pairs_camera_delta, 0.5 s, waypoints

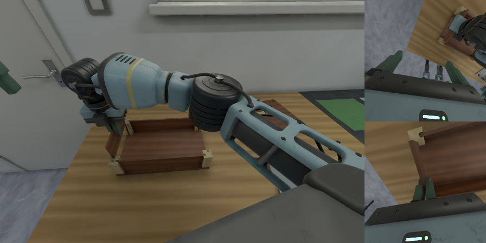R -233 39 468, 0 71 70, 100 -6 6, 5. L -335 -45 199, 0 70 71, 95 -22 22, 110. Base. Head -18 45. Camera 483, 0 -71 -71

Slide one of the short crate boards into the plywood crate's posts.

R: position x=+0 y=+10 z=+9 rotation rx=+0.0 ry=+0.0 rz=+0.2 grip=-5 | L: position x=+0 y=+0 z=+0 | base forward=+0 left=+0 turn_left=+0.0
